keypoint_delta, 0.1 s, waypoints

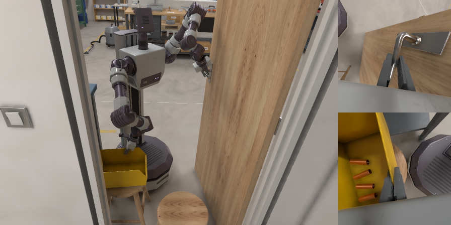R -253 1058 1143, -42 90 -3, -10 -2 99, 2. L 276 606 1449, 40 82 40, 85 -50 17, 15. Camera 1614, 2 53 85, 100 -4 0

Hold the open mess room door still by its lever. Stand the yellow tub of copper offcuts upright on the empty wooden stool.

R499517501500499501501500492 L500499500487508496513493501
